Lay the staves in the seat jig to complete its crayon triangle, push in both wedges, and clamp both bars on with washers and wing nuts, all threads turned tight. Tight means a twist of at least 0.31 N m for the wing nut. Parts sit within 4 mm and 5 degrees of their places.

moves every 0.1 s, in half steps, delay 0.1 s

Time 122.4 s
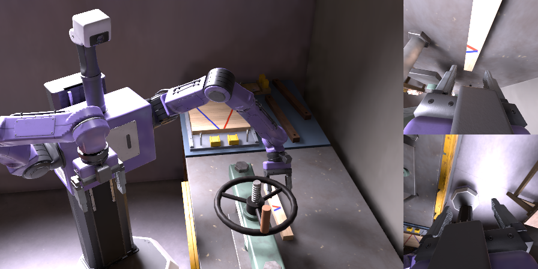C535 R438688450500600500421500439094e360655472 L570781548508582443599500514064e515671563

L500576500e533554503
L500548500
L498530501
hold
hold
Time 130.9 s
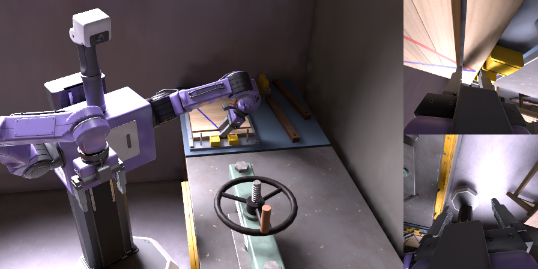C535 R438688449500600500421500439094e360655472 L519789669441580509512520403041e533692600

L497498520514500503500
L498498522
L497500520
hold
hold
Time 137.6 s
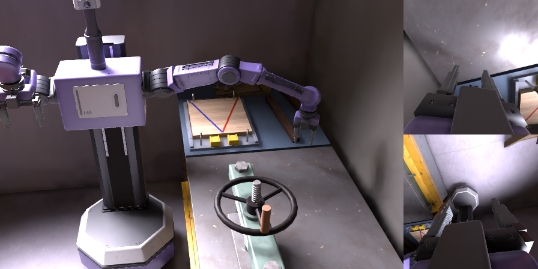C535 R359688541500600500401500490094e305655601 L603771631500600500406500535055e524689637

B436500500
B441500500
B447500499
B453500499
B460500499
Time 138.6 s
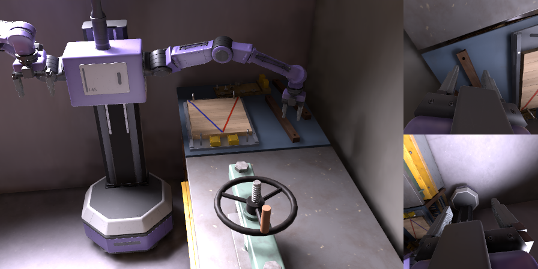C535 R355688582500600500401500490094e300655642 L599771671500600499407500536055e520689677

B501500519
R502500499 B501500534
L501502504 B500500549
R505498502 L502502506 B499500560
L500502506 B500500569
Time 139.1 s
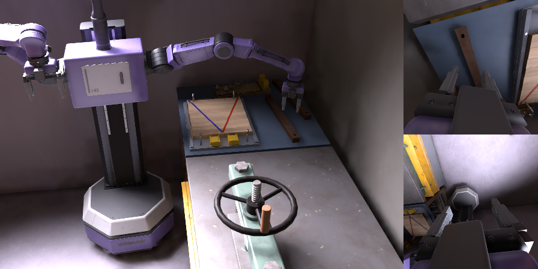C535 R371688578500600500403500477094e309655631 L602771698500600500403500523055e522689694

L500500504 B500500575
B500500578
R502500499 B500500577
B500500573
B500500567
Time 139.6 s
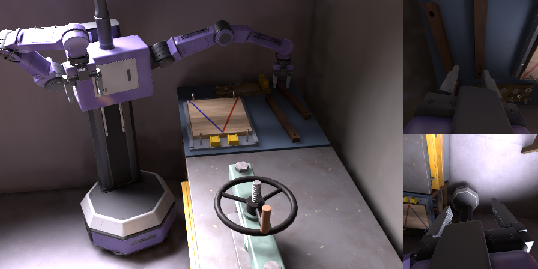C535 R405688577500600500412500452094e332655612 L595771756500600500400500496055e520689730

R497500499 B500500558
B500500546
L499498498 B500500532
L500498496 B500500517
R497500497
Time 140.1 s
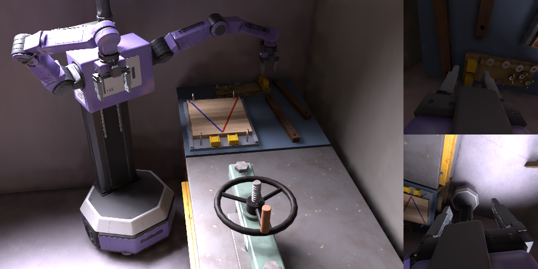C535 R424688581500600500420500440094e346655604 L585771786500600499402500482055e514689750

R497500497 L502498493
hold
R498500501
hold
hold
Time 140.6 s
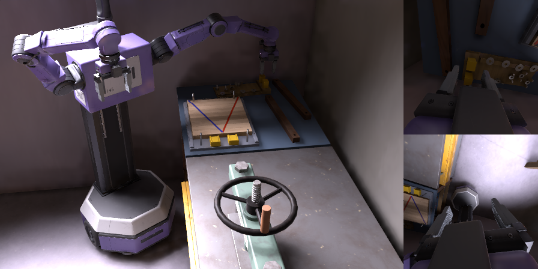C535 R423688581500600500420500440094e346655604 L585771785500600500402500482055e514689749

hold
L500502500
L497514503
L496530506500498500500
L493554509
L493572511
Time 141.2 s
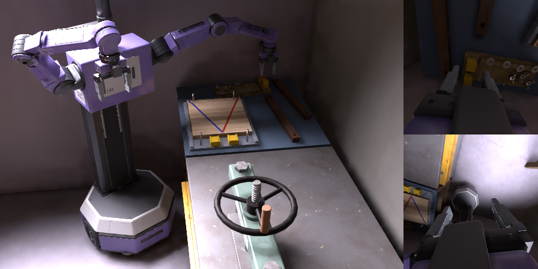C535 R423688581500600500420500440094e345655604 L585775785500600500402500481055e515691750

L495576510502498499500
L496570508
L498550505
L499532503
hold
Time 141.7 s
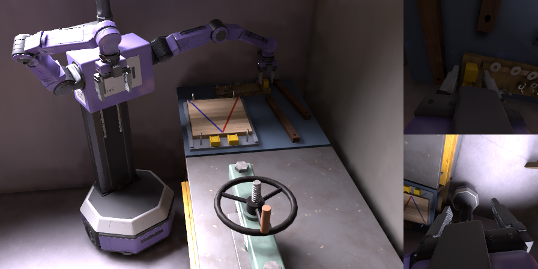C535 R423688581500600500420500440094e345655604 L584787787500600500402500480055e516698752

hold
hold
L500500500500500500460
L500500500500500500460
L500500500500500500467
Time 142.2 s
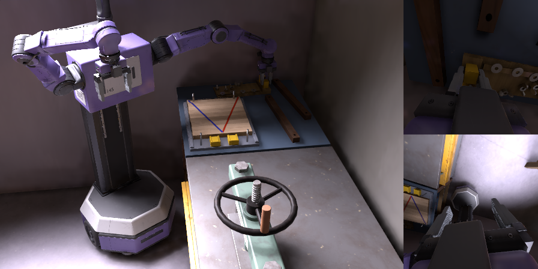C535 R423688581500600500420500440094e345655604 L584788787500600500402500480027e516699752

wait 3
L500494500
L500488500
L500472500
L499460496
L495444487
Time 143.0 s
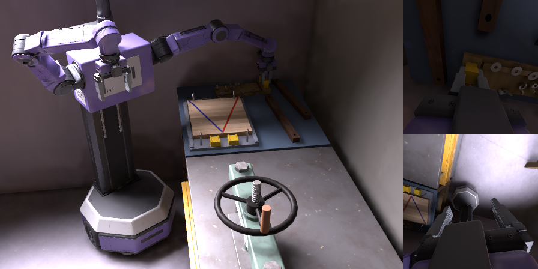C535 R423688581500600500420500440094e346655604 L584785787500600500402500480027e515696752

L488436475
L476434447
L462442420498502501500
L447458387
L436472364e467400406
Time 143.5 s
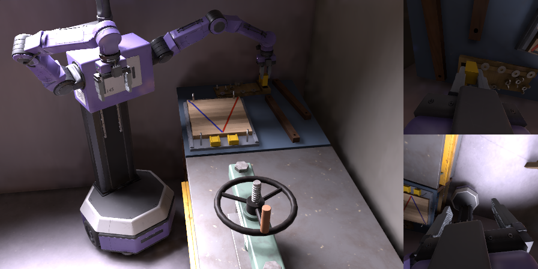C535 R423688581500600500420500440094e346655604 L579773776501600500402501481027e512679742

L430482349500502500500
L427488341501504502500
L427492340
L424492338499504503500
L427492340498504501500e447450409
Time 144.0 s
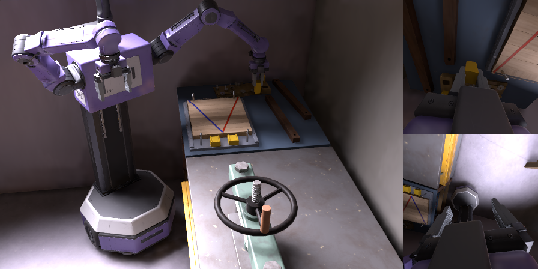C535 R423688581500600500420500440094e346655605 L567771748501600501402501482027e506665726

L427492340498504501500
L427492340499504503500
L426494338499504503500
L426494338499504503500
L426494338498504501500e430484417
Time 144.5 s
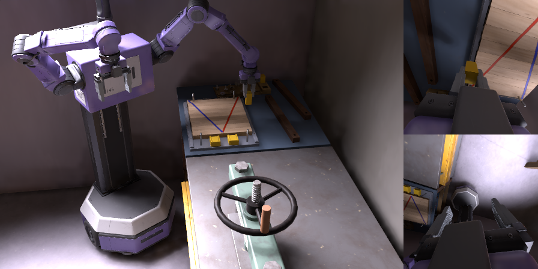C535 R423688581500600500420500440094e346655604 L553769716501600500401501484027e494656708

L426492338498504501500
L427494340
L428498343499504503500
L432506353499504503500
L442516374
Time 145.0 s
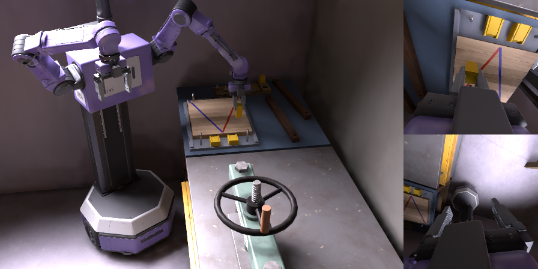C535 R423688581500600500420500440094e346655605 L538768682501600500401501487027e478654690

L454522400e471518451
L471526434498502501500
L481524462
L491518482
L497512493
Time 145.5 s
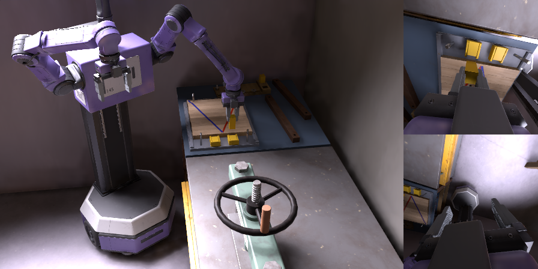C535 R423688581500600500420500440094e345655604 L531772668500600499401500488027e474657683

hold
hold
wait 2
L500502500504500500500
L501508497507500502500
L502514495511500502500
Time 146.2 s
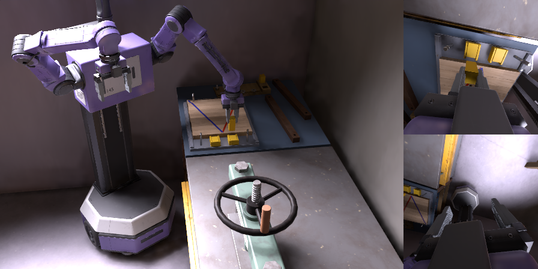C535 R423688581500600500420500440094e345655604 L531773668500600500401500488027e475658682

L504522492515500501500
L504528492515500501500
L502532495513500501500
L503532497509500501500
L502530499
